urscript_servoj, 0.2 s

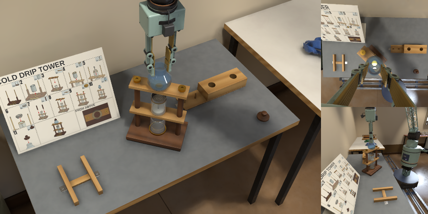R joints -1 30 88 0 62 36, 832 18 359, 0 0 -100, -57 -82 0, 47. Torso joints 27. Base. Camera 300 893 1275, 35 -58 -74, -84 -54 3
servoj([-0.0224, 0.5239, 1.5281, -0.0004, 1.0885, 0.6252])
rq_move(187)
set_torso([0.027])
set_base([0.000, 0.000, 0.0000])

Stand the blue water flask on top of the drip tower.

rq_move(166)
set_base([0.000, 0.000, -0.0001])
